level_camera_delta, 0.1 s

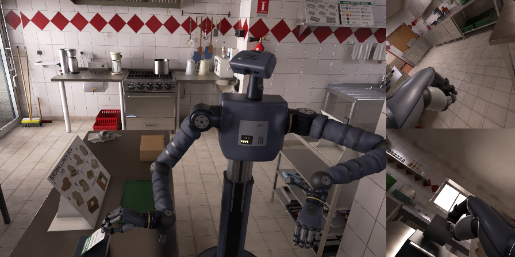R -286 714 754, -86 44 -25, -42 -90 -12, 0, tips 16 46 121, 20 56 124, 4 55 124, -12 52 120, -27 54 109. L 383 696 708, -10 98 -15, 54 18 83, 0, tips 15 -43 123, 22 -52 126, 4 -51 125, -13 -51 122, -28 -53 110. Base. Camera 1740, 1 38 93, 100 -3 0

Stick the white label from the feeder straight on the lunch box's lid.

R494477499500500500500t502518491i500486494m499495498r500500500l500501500 L500500500t500498500i500503499m500500500r500500500l500500500 B500500500
